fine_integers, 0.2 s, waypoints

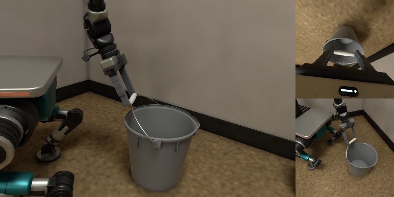R 514 54 340, 40 -15 -90, 34 94 0, 90. Camera 408 -691 653, 21 90 -38, 98 -21 6
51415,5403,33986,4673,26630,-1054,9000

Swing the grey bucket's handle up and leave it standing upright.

55059,4101,37376,4640,26457,-1082,8353
